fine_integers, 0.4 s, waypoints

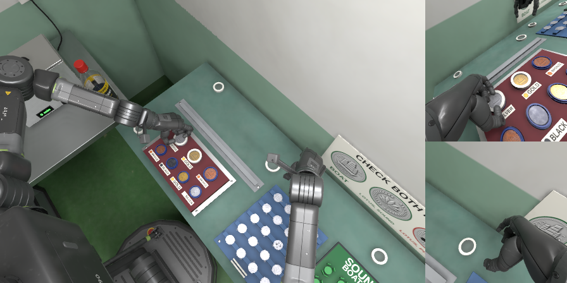R 642 -113 83, -4 24 -97, 99 16 0, 48, tips 15 4 124, 15 90 124, 6 43 74, -10 40 66, -21 39 59. L 439 225 17, -6 -24 -97, -96 27 -1, 15, tips 17 -25 103, 18 -67 105, 6 -44 70, -10 -41 62, -21 -40 56. Base. Camera 337 -203 911, 19 35 -92, 76 -64 -9
64246,-11305,8303,-19079,-22468,-2389,4761,1526,403,12397,1508,8988,12420,601,4339,7431,-980,4013,6565,-2147,3893,5943,43891,22467,1744,17680,-23437,2332,1521,1701,-2519,10304,1796,-6713,10490,630,-4368,6954,-979,-4094,6187,-2148,-3961,5580,0,0,0

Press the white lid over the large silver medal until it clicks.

64361,-11272,8241,-19076,-22457,-2359,4680,1518,395,12348,1512,8983,12423,603,4343,7369,-981,4007,6568,-2122,3889,5937,44010,22542,2153,17516,-23464,2283,2720,1512,-1518,11305,1595,-7812,11390,629,-4364,7211,-974,-4085,6476,-2116,-3947,5853,9,8,2
